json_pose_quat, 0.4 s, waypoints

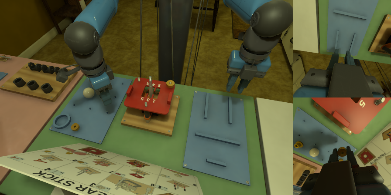R 445 -136 129, 1 0 -100, 68 74 0, 29. L 312 276 147, 0 0 -100, -1 -100 0, 24. Base. Camera 738 123 558, -59 -22 -77, -28 96 -6
{"right": {"position": [0.445, -0.136, 0.129], "rotation": [0.004, 0.363, 0.932, 0.000], "gripper": 0.029}, "left": {"position": [0.312, 0.276, 0.147], "rotation": [0.000, 1.000, -0.004, -0.001], "gripper": 0.024}, "base": [0.000, 0.000, 0.000]}

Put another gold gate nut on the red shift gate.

{"right": {"position": [0.437, -0.041, 0.165], "rotation": [0.002, 0.005, 1.000, -0.002], "gripper": 0.020}}
